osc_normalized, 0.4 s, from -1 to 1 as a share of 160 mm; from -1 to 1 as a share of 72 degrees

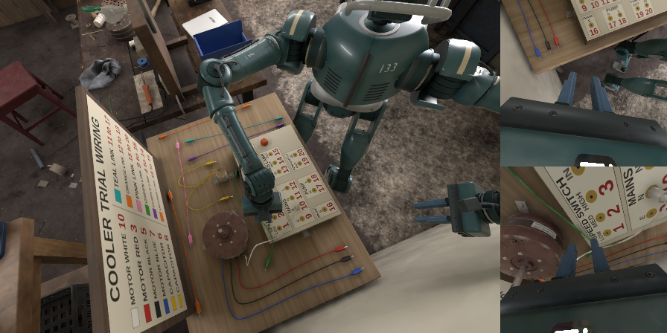R 572 -116 864, 23 12 -97, -49 87 0, 25. L 420 263 980, 9 -51 -85, -98 -19 0, 25. Base. Camera 698 -46 1598, -35 -23 -91, -40 91 -8

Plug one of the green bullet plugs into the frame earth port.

[0.069, 0.054, -0.210, 0.000, 0.001, 0.143, 0.55, 0.000, 0.000, 0.000, 0.000, 0.000, 0.000, 0.54, 0.000, 0.000, 0.000]
